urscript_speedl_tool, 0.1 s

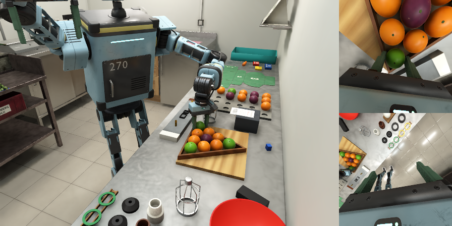R -275 88 548, 5 100 -8, -83 0 -56, 110. L 148 560 915, 0 100 0, -96 0 -29, 50. Base. Camera 608, 0 47 88, 100 0 0

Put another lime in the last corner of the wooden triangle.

speedl(in_tool([0.000, 0.000, 0.000, 0.00, 0.00, 0.00]), a=5) # right
rq_move(0) # right
speedl(in_tool([0.000, 0.002, 0.059, 0.00, 0.00, 0.00]), a=5) # left
rq_move(162) # left
set_base([0.000, 0.000, 0.00])
